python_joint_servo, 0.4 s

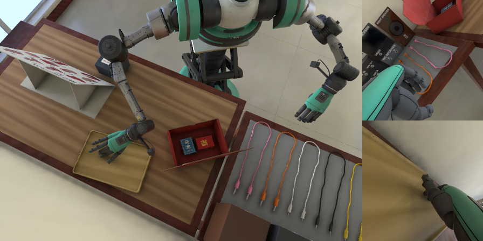R joints 39 76 -46 98 20 -91 89, 458 -587 -3, -16 -38 -91, 39 -87 30, 0, tips 57 103 74, 22 111 122, 5 106 125, -17 144 97, -40 123 85. L joints 25 59 -4 121 80 -73 -24, 480 241 109, 12 -2 -99, -58 81 -9, 35, tips 15 -22 124, 21 -72 125, 4 -72 125, -12 -72 121, -27 -74 109. Torso joints 182. Base. Camera 720 -365 975, -32 9 -94, 19 98 3
right.servo_j([0.689, 1.324, -0.809, 1.705, 0.341, -1.583, 1.554])
right.gripper.move(0.000)
right.move_thumb(0.057, 0.103, 0.074)
right.move_index(0.022, 0.111, 0.122)
right.move_middle(0.005, 0.106, 0.125)
right.move_ring(-0.017, 0.144, 0.097)
right.move_little(-0.040, 0.123, 0.085)
left.servo_j([0.441, 1.030, -0.076, 2.105, 1.399, -1.277, -0.422])
left.gripper.move(0.035)
left.move_thumb(0.015, -0.022, 0.124)
left.move_index(0.021, -0.072, 0.125)
left.move_middle(0.004, -0.072, 0.125)
left.move_ring(-0.012, -0.072, 0.121)
left.move_little(-0.027, -0.074, 0.109)
torso.move(0.182)
base.move(0.000, 0.000, 0.000)

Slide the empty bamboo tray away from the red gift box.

right.servo_j([0.598, 1.465, -0.810, 1.667, 0.422, -1.445, 1.608])
right.move_index(0.021, 0.116, 0.120)
right.move_middle(0.002, 0.103, 0.128)
right.move_little(-0.040, 0.122, 0.086)
left.servo_j([0.448, 1.029, -0.081, 2.105, 1.396, -1.280, -0.418])
left.move_thumb(0.016, -0.022, 0.125)
left.move_index(0.022, -0.072, 0.126)
left.move_middle(0.004, -0.071, 0.125)
left.move_ring(-0.012, -0.072, 0.122)
